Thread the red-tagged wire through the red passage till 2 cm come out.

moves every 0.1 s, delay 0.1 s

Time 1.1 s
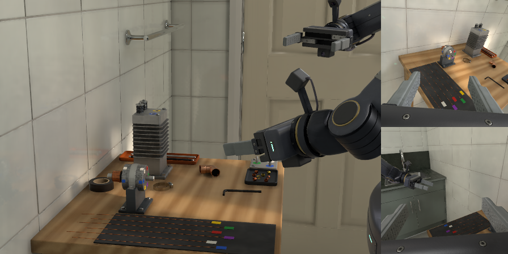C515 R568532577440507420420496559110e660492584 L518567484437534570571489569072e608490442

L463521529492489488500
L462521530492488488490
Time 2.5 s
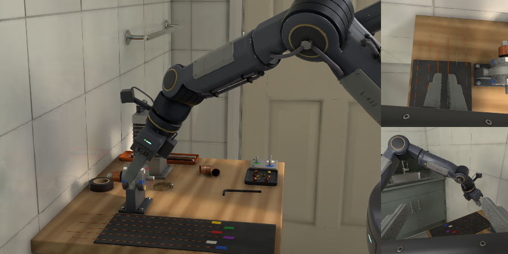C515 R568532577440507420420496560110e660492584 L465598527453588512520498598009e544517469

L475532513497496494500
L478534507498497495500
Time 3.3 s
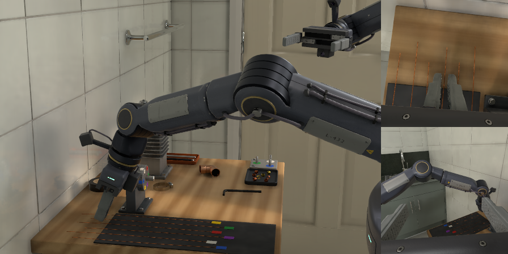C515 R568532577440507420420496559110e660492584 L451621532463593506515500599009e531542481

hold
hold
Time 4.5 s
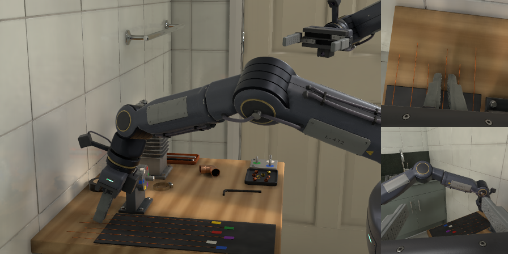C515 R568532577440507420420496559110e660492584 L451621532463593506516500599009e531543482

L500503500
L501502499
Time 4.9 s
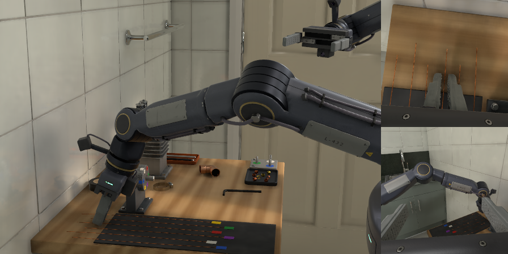C515 R568532577440507420420496559110e660492584 L451623532462593506516500599009e531543482

L500502500
hold
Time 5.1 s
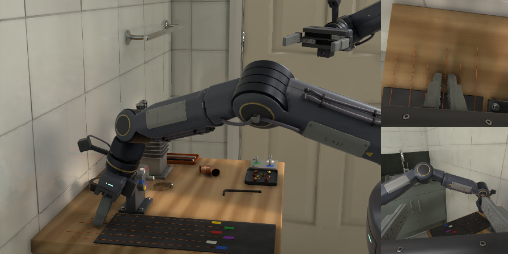C515 R568532577440507420420496559110e660492584 L451623532462593506516500599009e531544482

L501499500
hold
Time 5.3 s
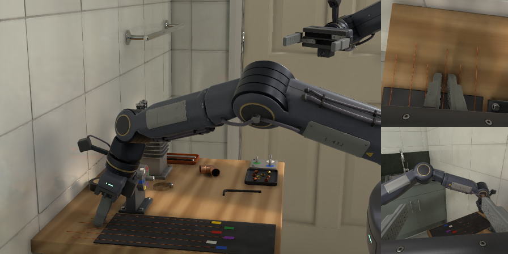C515 R568532577440507420420496559110e660492584 L451623532463593506516500599009e531544482

hold
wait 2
L500499499
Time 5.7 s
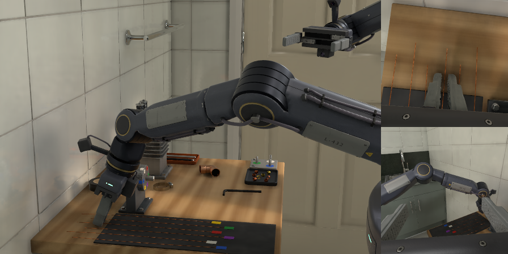C515 R568532577440507420420496559110e660492584 L450623532462593506516500599009e531543482

hold
hold
L501499499500500500497
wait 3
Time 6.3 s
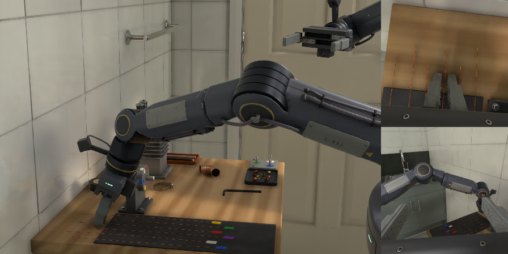C515 R568532577440507420420496559110e660492584 L451623532463593506516500599002e531544482

L501499500500500500497
hold
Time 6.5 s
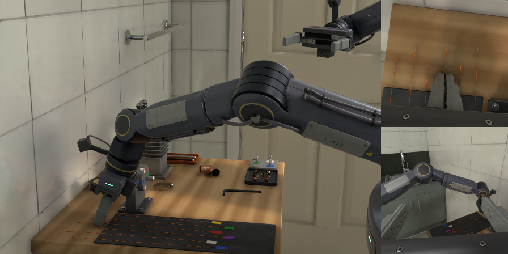C515 R568532577440507420420496559110e660492584 L451623532463593506516500599000e531544482

hold
hold
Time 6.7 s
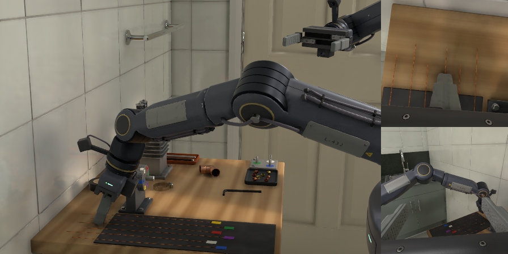C515 R568532577440507420420496559110e660492584 L451623532463593506516500599000e531544482

L501494499
L503488499
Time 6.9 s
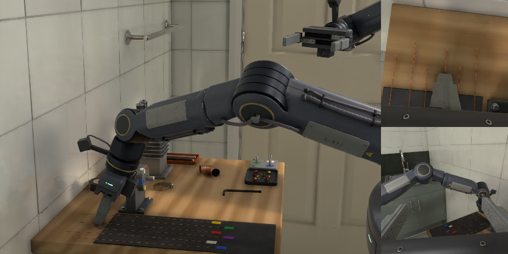C515 R568532577440507420420496559110e660492584 L451622532463593506516500599000e531543482

L505479499
L507471499
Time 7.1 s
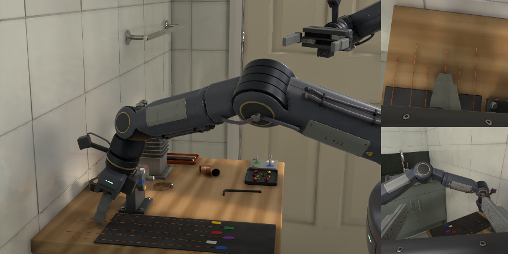C515 R568532577440507420420496559110e660492584 L451620532463593506516500599000e531541481

L510464499
L514463501
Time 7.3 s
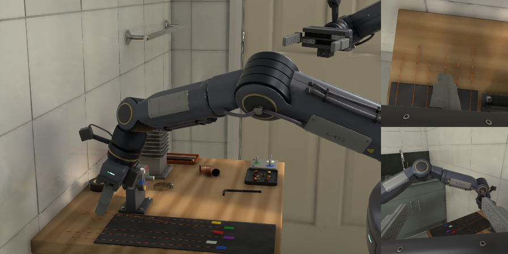C515 R568532577440507420420496559110e660492584 L452613532462592506516500599000e533536480

L524469506
L535478511
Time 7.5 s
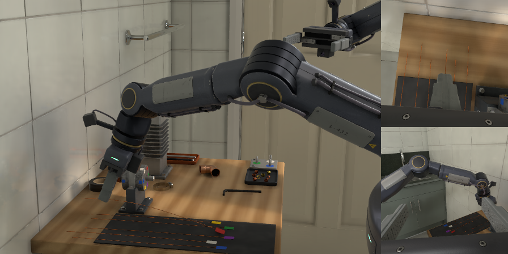C515 R568532577440507420420496559110e660492584 L456606532462592506516500599000e536531478

L544485515
L547490517500501499500
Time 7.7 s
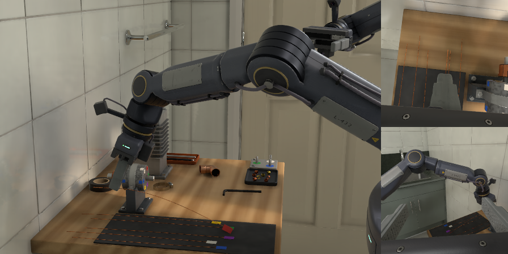C515 R568532577441507420420496559110e660492584 L466602536462592506516500599000e539524478

L548492518
L547492519
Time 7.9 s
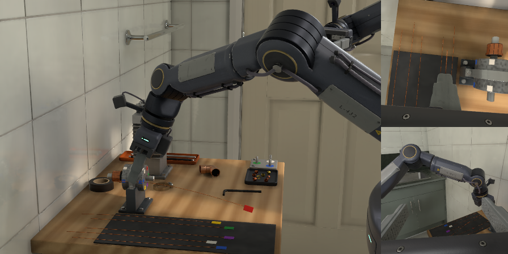C515 R568532577441507420420496559110e660492584 L474600539463593506516500599000e543519478

L540495522500501500500
L532498526
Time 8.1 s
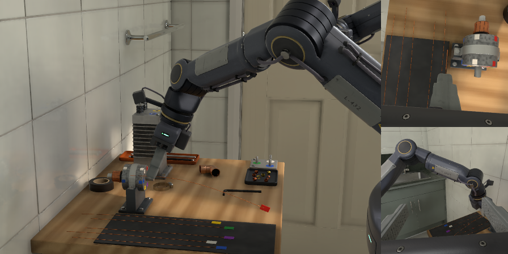C515 R568532577441507420420496559110e660492584 L485599544463593506517500599000e546515479

L518502528
L506503527
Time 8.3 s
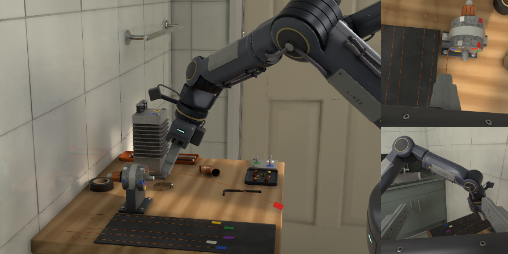C515 R568532577440507420420496559110e660492584 L489599550463593507517500598000e547515483

L499504520
L499502514
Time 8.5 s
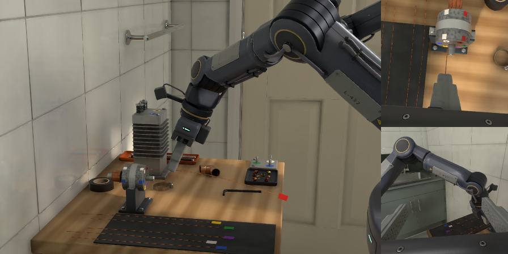C515 R568532577440507420420496559110e660492584 L489600554463593506517500598000e546518487

L499500506
hold
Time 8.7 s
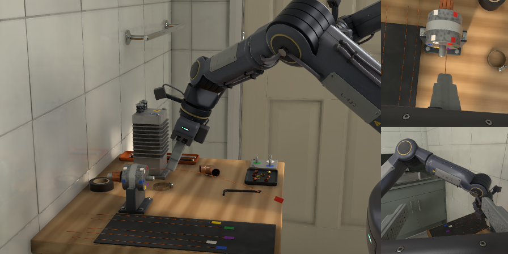C515 R568532577440507420420496559110e660492584 L489600557463593506517500598000e546519489

L501499499
hold
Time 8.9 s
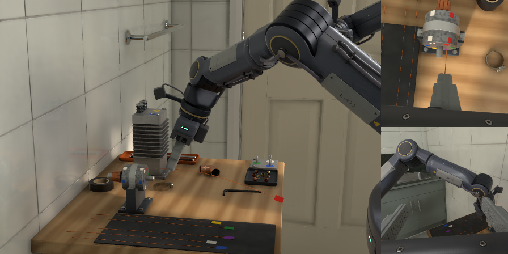C515 R568532577440507420420496559110e660492584 L489600557463593506517500598000e546519489

hold
L498500499500501500500
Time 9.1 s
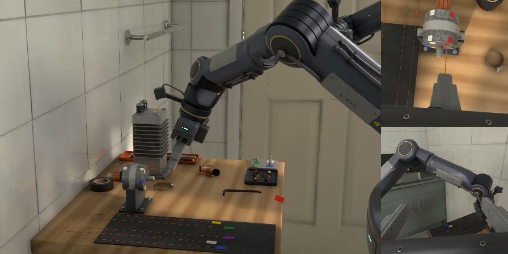C515 R568532577440507420420496559110e660492584 L489600557463593506517500598000e546519488

L496500499
L495500499501501501500
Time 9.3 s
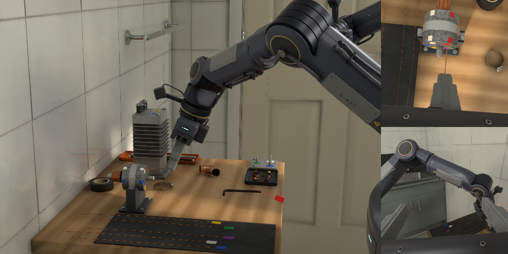C515 R568532577440507420420496559110e660492584 L488600557463593507518500598000e545519488

L496500499
L494499500
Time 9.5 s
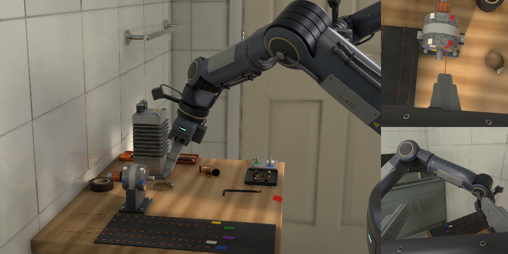C515 R568532577440507420420496559110e660492584 L487601557462592508519499598000e545519488

L492499501
L490499501
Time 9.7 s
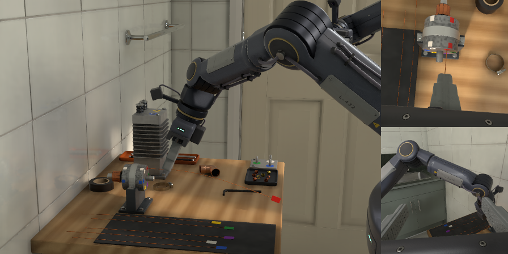C515 R568532577440507420420496559110e660492584 L485601557462592508519499598000e544520489

L489500500
L488499501
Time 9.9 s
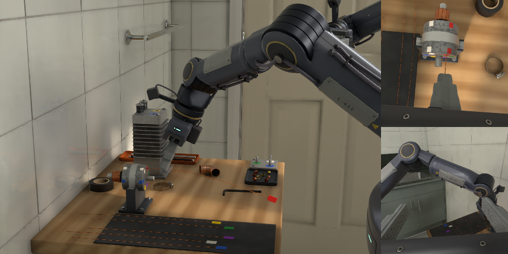C515 R568532577440507420420496559110e660492584 L483601558462592508519500598000e544522489

L489499501
L491499501
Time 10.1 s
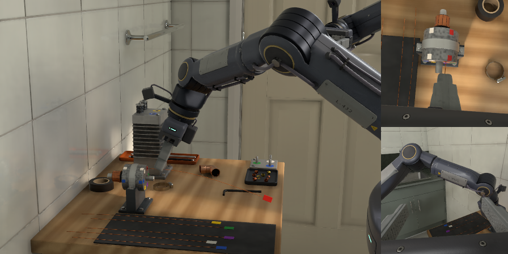C515 R568532577440507420420496559110e660492584 L481601558462592508519499598000e543524490

L494499500
hold
